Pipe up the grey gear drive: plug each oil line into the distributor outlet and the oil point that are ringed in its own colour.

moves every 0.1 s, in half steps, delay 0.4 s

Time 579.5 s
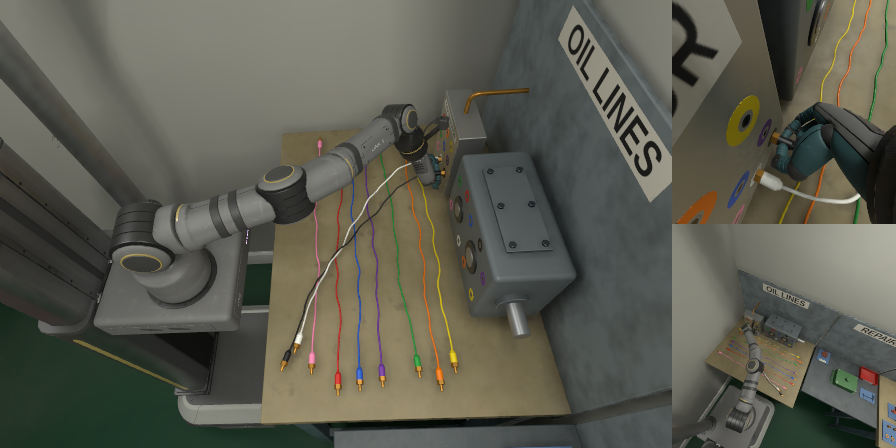C558 R550692407554569548500557418001t513530589i515549592m506538552e466633354

Re479482543
Re479488543
Re477492543
Re477498543
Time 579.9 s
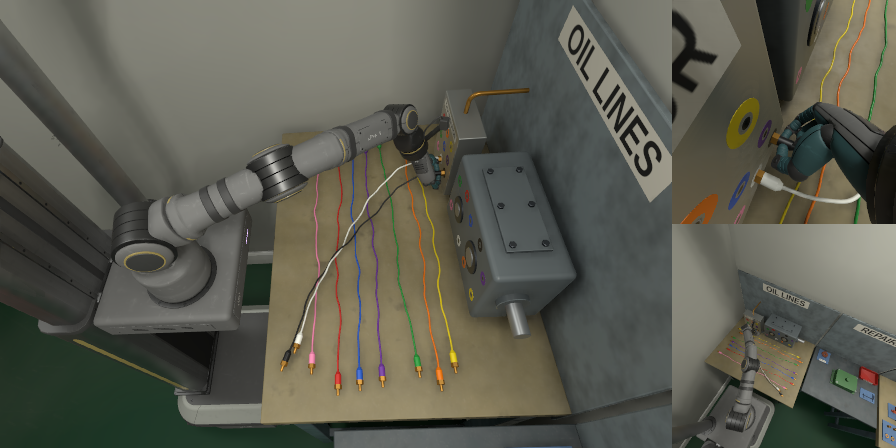C558 R550692407554569548500557418001t512530589i515549592m506538552e464628358

Re479502543
Rt504515492i504483489e479506541
R510496499t502507497i502492496
R506496499t500499500i500499500
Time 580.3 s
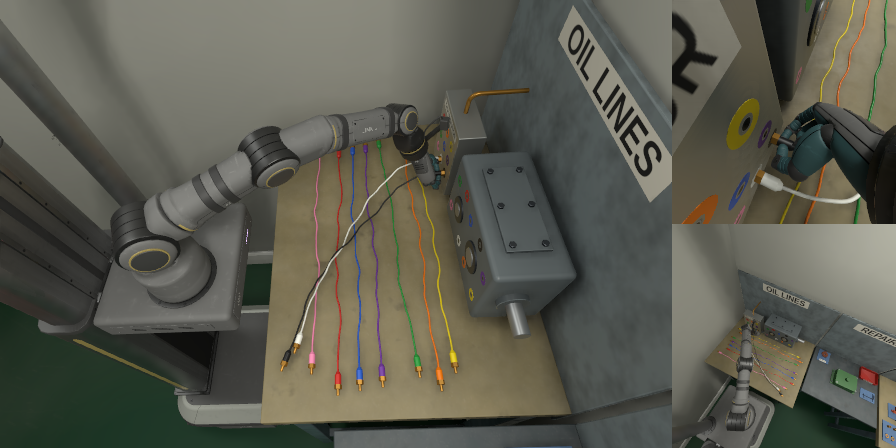C558 R550692407554569548499557418001t512530589i515549592m506538552e461624364

R502496500i500501500
R496498499t501498500
R485492496t501498500i500501500
R476482489t500495501i500503499
